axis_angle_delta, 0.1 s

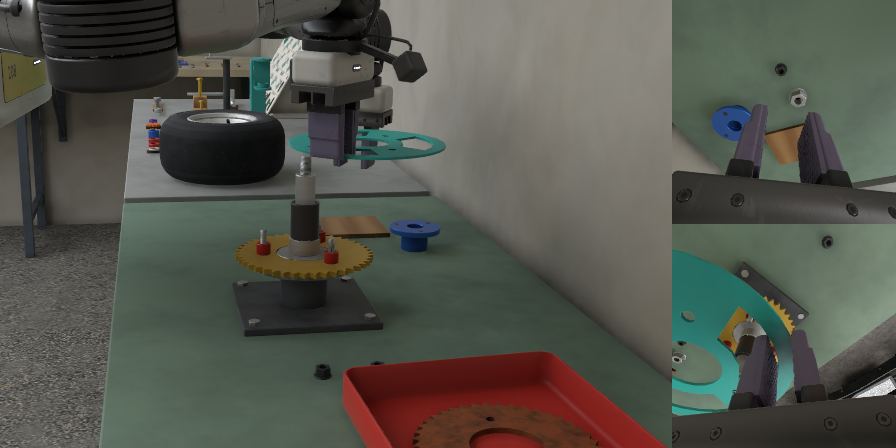R 484 -251 234, 1 0 -100, -53 -84 0, 17. L 534 45 162, 0 0 -100, -93 38 0, 30. Base. Camera 419 -1238 418, 7 96 -27, 100 -6 3

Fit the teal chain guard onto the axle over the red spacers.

right position: -4.1 2.4 -1.5; rotation: 0.01 0.07 1.00 7.0; gripper: 0.9
left position: 0.0 0.0 0.0
base: 0.0 0.0 0.0
